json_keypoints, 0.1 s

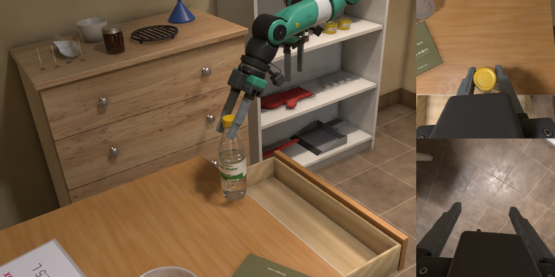R 275 11 861, 0 0 -100, 0 -100 0, 80. L 153 601 962, 20 52 -83, 94 -35 0, 31. Base. Camera -391 1366 1480, 54 -68 -50, -81 -58 -8
{"right": {"points": [275.6, 11.1, 980.6, 275.5, 60.9, 860.5, 275.5, -39.1, 860.6]}, "left": {"points": [129.9, 539.5, 1061.7, 177.1, 592.5, 961.7, 129.4, 610.2, 961.5]}, "base": [0.0, 0.0, 0.000]}

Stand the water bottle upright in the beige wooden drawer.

{"right": {"points": [275.6, 11.3, 980.5, 275.5, 61.3, 860.5, 275.6, -38.7, 860.5]}, "left": {"points": [83.1, 485.3, 1058.4, 112.5, 546.1, 958.7, 93.2, 551.9, 958.6]}, "base": [0.1, 0.0, 0.000]}
